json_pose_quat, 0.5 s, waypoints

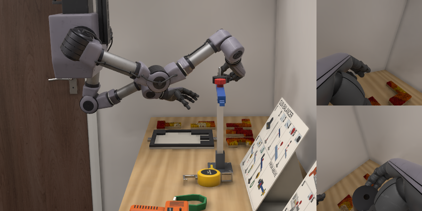R 609 74 290, -51 53 -68, 81 57 -16, 45, tips 15 16 124, 23 76 125, 5 76 125, -12 43 56, -28 40 51. L 464 260 135, 81 -13 -58, -31 -93 -22, 96, tips 15 12 123, 26 -105 124, 5 -106 125, -16 -106 122, -40 -102 103. Base. Camera 479 -2003 650, -8 97 -23, 100 7 -3
{"right": {"position": [0.609, 0.074, 0.290], "rotation": [0.384, -0.451, -0.797, -0.118], "gripper": 0.045, "thumb": [0.015, 0.016, 0.124], "index": [0.023, 0.076, 0.125], "middle": [0.005, 0.076, 0.125], "ring": [-0.012, 0.043, 0.056], "little": [-0.028, 0.040, 0.051]}, "left": {"position": [0.464, 0.260, 0.135], "rotation": [0.025, -0.867, 0.192, -0.459], "gripper": 0.096, "thumb": [0.015, 0.012, 0.123], "index": [0.026, -0.105, 0.124], "middle": [0.005, -0.106, 0.125], "ring": [-0.016, -0.106, 0.122], "little": [-0.040, -0.102, 0.103]}, "base": [0.000, 0.000, 0.000]}

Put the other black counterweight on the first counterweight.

{"right": {"position": [0.629, 0.029, 0.405], "rotation": [0.270, -0.486, -0.821, -0.128], "gripper": 0.031, "thumb": [0.020, 0.058, 0.109], "index": [0.021, 0.053, 0.119], "middle": [0.005, 0.054, 0.117], "ring": [-0.012, 0.042, 0.056], "little": [-0.027, 0.040, 0.051]}, "left": {"position": [0.464, 0.261, 0.136]}}
